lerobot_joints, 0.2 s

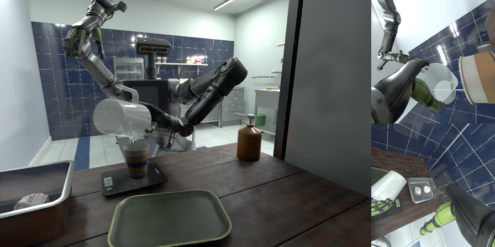R joints 137 10 -87 72 -82 98 -117, 454 10 1172, 0 0 -100, 100 0 0, 96, tips 15 -12 123, 21 106 124, 4 106 125, -13 107 122, -28 104 102. L joints -52 127 11 134 105 75 -94, 466 184 948, 99 -6 10, 10 89 -45, 96, tips 15 9 122, 21 -118 116, 4 -115 120, -12 -111 119, -28 -109 99. Torso joints 254. Camera 1011 562 1087, -92 -33 -22, -34 94 0
{"right_j1.pos": 136.9, "right_j2.pos": 10.2, "right_j3.pos": -86.5, "right_j4.pos": 72.1, "right_j5.pos": -82.2, "right_j6.pos": 98.0, "right_j7.pos": -117.2, "right_grip.pos": 100, "right_thumb_x.pos": 14.9, "right_thumb_y.pos": -12.0, "right_thumb_z.pos": 123.1, "right_index_x.pos": 21.1, "right_index_y.pos": 105.6, "right_index_z.pos": 124.2, "right_middle_x.pos": 3.9, "right_middle_y.pos": 106.3, "right_middle_z.pos": 125.3, "right_ring_x.pos": -12.6, "right_ring_y.pos": 106.7, "right_ring_z.pos": 121.6, "right_little_x.pos": -28.2, "right_little_y.pos": 104.3, "right_little_z.pos": 102.2, "left_j1.pos": -51.5, "left_j2.pos": 126.7, "left_j3.pos": 11.4, "left_j4.pos": 133.5, "left_j5.pos": 105.3, "left_j6.pos": 74.7, "left_j7.pos": -93.9, "left_grip.pos": 100, "left_thumb_x.pos": 15.4, "left_thumb_y.pos": 9.4, "left_thumb_z.pos": 122.3, "left_index_x.pos": 21.4, "left_index_y.pos": -117.8, "left_index_z.pos": 115.7, "left_middle_x.pos": 4.3, "left_middle_y.pos": -115.3, "left_middle_z.pos": 120.2, "left_ring_x.pos": -12.3, "left_ring_y.pos": -111.3, "left_ring_z.pos": 118.9, "left_little_x.pos": -28.2, "left_little_y.pos": -109.2, "left_little_z.pos": 99.0, "t1.pos": 253.5}

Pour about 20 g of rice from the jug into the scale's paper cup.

{"right_j1.pos": 137.0, "right_j2.pos": 10.2, "right_j3.pos": -86.5, "right_j4.pos": 72.2, "right_j5.pos": -82.2, "right_j6.pos": 98.0, "right_j7.pos": -117.2, "right_grip.pos": 100, "right_thumb_x.pos": 14.9, "right_thumb_y.pos": -12.0, "right_thumb_z.pos": 123.1, "right_index_x.pos": 21.1, "right_index_y.pos": 105.6, "right_index_z.pos": 124.3, "right_middle_x.pos": 3.9, "right_middle_y.pos": 106.3, "right_middle_z.pos": 125.3, "right_ring_x.pos": -12.6, "right_ring_y.pos": 106.7, "right_ring_z.pos": 121.6, "right_little_x.pos": -28.2, "right_little_y.pos": 104.3, "right_little_z.pos": 102.2, "left_j1.pos": -51.6, "left_j2.pos": 126.7, "left_j3.pos": 11.4, "left_j4.pos": 133.5, "left_j5.pos": 105.2, "left_j6.pos": 74.9, "left_j7.pos": -94.0, "left_grip.pos": 100, "left_thumb_x.pos": 12.4, "left_thumb_y.pos": -24.7, "left_thumb_z.pos": 123.3, "left_index_x.pos": 21.3, "left_index_y.pos": -94.9, "left_index_z.pos": 122.7, "left_middle_x.pos": 3.4, "left_middle_y.pos": -96.3, "left_middle_z.pos": 123.2, "left_ring_x.pos": -11.3, "left_ring_y.pos": -105.6, "left_ring_z.pos": 120.8, "left_little_x.pos": -28.4, "left_little_y.pos": -110.2, "left_little_z.pos": 98.3, "t1.pos": 253.5}
